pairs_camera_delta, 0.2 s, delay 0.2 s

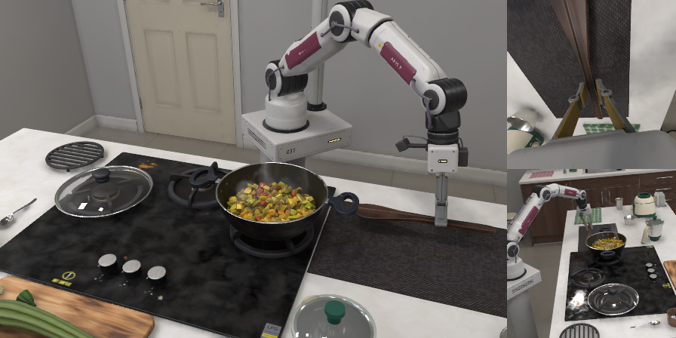R 435 108 1051, 11 94 31, 35 -33 88, 21. Camera 690, -2 -86 -50

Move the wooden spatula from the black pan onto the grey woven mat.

position x=+3 y=+33 z=+19 rotation rx=+1.1 ry=-0.3 rz=+0.3 grip=-21
